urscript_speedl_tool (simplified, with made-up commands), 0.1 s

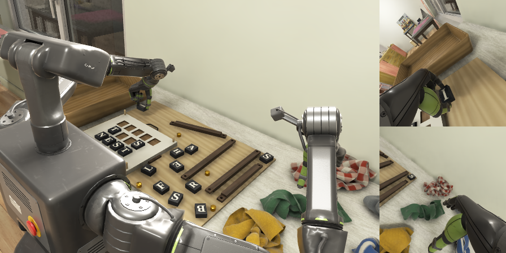R 333 505 628, 0 100 0, 66 0 75, 96, tips 15 -12 123, 21 106 124, 4 106 125, -13 107 122, -28 104 102. L -172 654 1233, 0 100 -1, 78 -1 -63, 23, tips 15 -20 124, 15 -73 125, 6 -44 64, -10 -41 57, -22 -42 52. Base. Camera 724, 3 52 85, 100 -5 0

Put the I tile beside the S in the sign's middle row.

right: speedl(in_tool([0.000, 0.000, 0.000, 0.00, 0.00, 0.00]), a=5)
right: rq_move(0)
right: set_thumb([0.000, 0.000, 0.000])
right: set_index([0.000, 0.000, 0.000])
right: set_middle([0.000, 0.000, 0.000])
right: set_ring([0.000, 0.000, 0.000])
right: set_little([0.000, 0.000, 0.000])
left: speedl(in_tool([-0.080, 0.062, 0.000, -0.02, -0.06, 0.72]), a=5)
left: rq_move(232)
left: set_thumb([0.000, 0.000, 0.000])
left: set_index([0.000, 0.000, 0.000])
left: set_middle([0.000, 0.000, 0.000])
left: set_ring([0.000, 0.000, 0.000])
left: set_little([0.000, 0.000, 0.000])
set_base([0.000, 0.000, 0.00])
